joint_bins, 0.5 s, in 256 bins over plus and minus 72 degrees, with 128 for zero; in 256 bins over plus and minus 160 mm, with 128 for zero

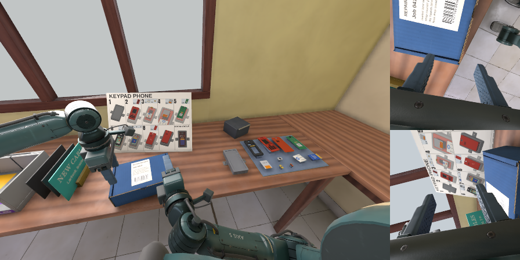R joints 16 15 -64 128 -48 -76 147, 423 -10 180, 98 11 -14, -14 -3 -99, 60. L joints 91 41 -90 103 90 -91 -22, 458 165 169, 1 0 -100, -99 -10 -1, 60. Torso joints 416. Base. Head -14 35. Camera 114 -22 540, 79 -20 -58, -25 -97 0

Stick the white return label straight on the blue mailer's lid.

129 130 130 134 131 126 125 139 129 128 127 128 129 129 128 139 128 128 128 128 128 128
